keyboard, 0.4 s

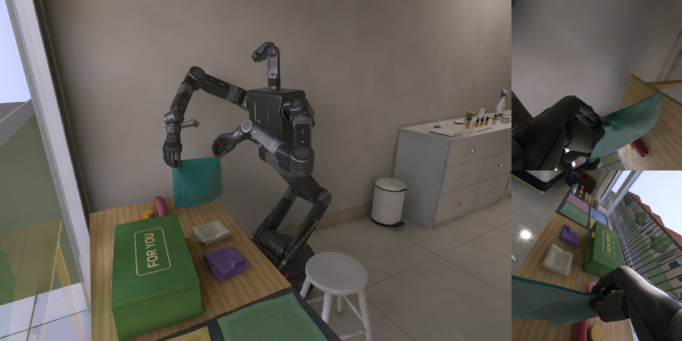R -362 460 1314, 0 100 1, 7 1 -100, 0, tips 16 42 123, 23 55 126, 3 52 124, -13 48 122, -27 51 109. L -185 442 1385, -67 69 -27, 38 0 -93, 0, tips 19 -44 122, 20 -60 126, 4 -50 122, -13 -50 121, -28 -53 110. Base. Camera 1419, -1 35 94, 100 1 0

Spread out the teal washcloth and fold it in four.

R> a1 w2 L> a1 w2
